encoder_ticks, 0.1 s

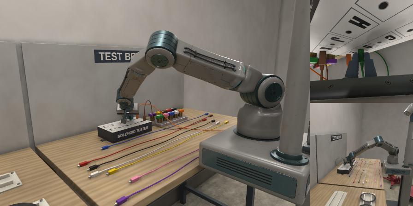R joints -58 65 -52 94 -11 22 89, 686 104 79, 54 -55 -64, 71 70 0, 11. Torso joints 560. Base. Camera -201 786 377, 70 -69 -20, -70 -71 -1
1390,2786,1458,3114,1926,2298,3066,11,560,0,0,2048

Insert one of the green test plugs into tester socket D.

1391,2787,1458,3115,1926,2296,3067,26,560,0,0,2048
